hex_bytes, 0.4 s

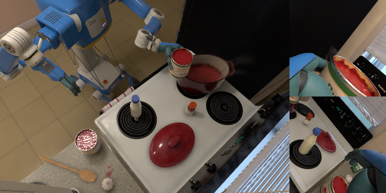R -313 743 418, 0 100 0, 83 0 -56, 96, tips 15 -37 106, 21 130 107, 4 130 108. L 193 812 575, 45 17 -88, -89 0 -46, 93, tips 13 9 123, 20 -99 125, 3 -98 125. Base. Camera 1048, 2 90 44, 100 -2 0

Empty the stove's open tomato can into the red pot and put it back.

8008008008008008000008008008008008008008008008007DB37C88D8BB7FC7E02FE800800800800800800800800800800800800
